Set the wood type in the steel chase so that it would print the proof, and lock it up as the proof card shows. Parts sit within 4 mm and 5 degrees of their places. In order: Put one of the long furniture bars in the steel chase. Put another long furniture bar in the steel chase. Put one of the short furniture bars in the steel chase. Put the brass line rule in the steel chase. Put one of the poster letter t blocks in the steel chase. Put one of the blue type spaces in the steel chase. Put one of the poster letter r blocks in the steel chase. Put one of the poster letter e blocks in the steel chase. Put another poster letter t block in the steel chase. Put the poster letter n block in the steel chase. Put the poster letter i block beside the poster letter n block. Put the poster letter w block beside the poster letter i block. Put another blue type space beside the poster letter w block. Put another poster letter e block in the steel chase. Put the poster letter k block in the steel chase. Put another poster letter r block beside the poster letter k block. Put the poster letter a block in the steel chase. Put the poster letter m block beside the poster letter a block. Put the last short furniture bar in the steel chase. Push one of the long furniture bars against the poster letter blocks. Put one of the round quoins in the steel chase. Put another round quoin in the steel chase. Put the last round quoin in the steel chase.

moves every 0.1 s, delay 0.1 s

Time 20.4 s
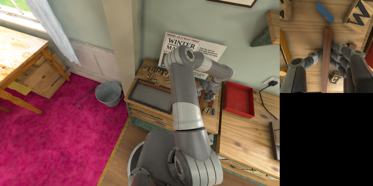C560 R624714362504600498593495463023t500476675i530523677m500523677r470523677e538595340

R500501499t500513496i500494498m500494498r500494498
Rt500513495i500493498m500493498r500493498
hold
Rt500512496i500492498m500492498r500493498
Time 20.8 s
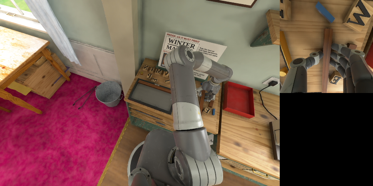C560 R624714362505600498593495463020t500478674i530522677m500522677r470522677e538596340

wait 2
R500496500i500493498m500493498
R500492500
R500486500
R500482500
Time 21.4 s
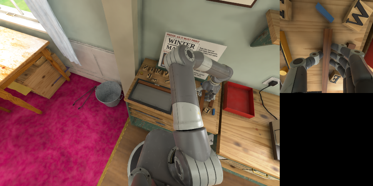C560 R624710362505600498593495463020t500478675i530522677m500522677r470522677e538593339

R500480500
R498482500
R488486501500496500500e487490495
R474491500500491500500e478488493
